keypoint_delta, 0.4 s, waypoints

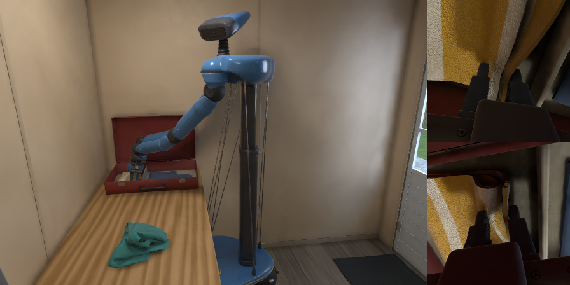R -557 736 1888, -18 98 -2, 98 18 11, 25. L -537 737 1698, -18 98 -2, 98 18 11, 25. Base. Camera 785, -1 27 96, 100 2 0

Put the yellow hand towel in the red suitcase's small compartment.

R491461499519507500520499500 L491460498521500503520508503 B500500500
